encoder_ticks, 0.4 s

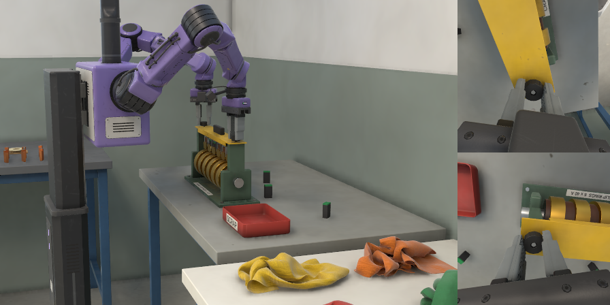R joints 149 40 37 124 -35 -76 64, 405 -179 1044, 0 0 -100, -22 97 0, 27. L joints 142 46 41 119 -38 -83 -43, 432 200 1044, 0 0 -100, -87 49 0, 26. Torso joints 780. Base. Camera -384 -2103 1356, 36 92 -17, 93 -37 0
3746,2500,2466,3461,1649,1188,2772,27,3669,2567,2518,3404,1616,1105,1562,26,780,0,0,2048

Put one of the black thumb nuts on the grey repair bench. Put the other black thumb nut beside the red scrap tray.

3622,2596,2602,3458,1597,1062,2222,17,3770,2460,2391,3404,1686,1227,2102,17,781,0,0,2048
